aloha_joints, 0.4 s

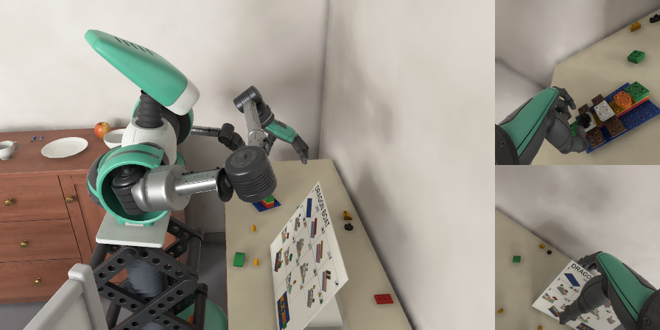R joints 114 21 -83 114 -108 97 -90, 428 41 1073, 0 0 -100, 100 0 0, 96, tips 15 -12 123, 21 106 124, 4 106 125, -13 107 122, -28 104 102. L joints -44 49 33 136 30 -62 48, 347 401 800, 0 -3 -100, -92 -40 1, 22, tips 16 -21 107, 16 -73 108, 6 -44 74, -10 -41 65, -21 -39 59. Torso joints 228. Base. Camera 305 -1079 1700, 1 87 -50, 100 -2 -2
[-0.768, 0.858, 0.568, 2.368, 0.521, -1.085, 0.834, 0.23, 0.016, -0.021, 0.107, 0.016, -0.073, 0.108, 0.006, -0.044, 0.074, -0.010, -0.041, 0.065, -0.021, -0.039, 0.059, 1.997, 0.373, -1.443, 1.989, -1.884, 1.700, -1.570, 1.00, 0.015, -0.012, 0.123, 0.021, 0.106, 0.124, 0.004, 0.106, 0.125, -0.013, 0.107, 0.122, -0.028, 0.104, 0.102, 0.228, 0.000, 0.000, 0.000]

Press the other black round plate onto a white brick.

[-0.706, 0.925, 0.509, 2.329, 0.522, -1.091, 0.874, 0.08, 0.017, -0.033, 0.107, 0.017, -0.061, 0.108, 0.006, -0.044, 0.074, -0.010, -0.040, 0.066, -0.021, -0.039, 0.059, 1.996, 0.372, -1.444, 1.987, -1.885, 1.699, -1.571, 1.00, 0.015, -0.012, 0.123, 0.021, 0.106, 0.124, 0.004, 0.106, 0.125, -0.013, 0.107, 0.122, -0.028, 0.104, 0.102, 0.228, 0.000, 0.000, 0.000]
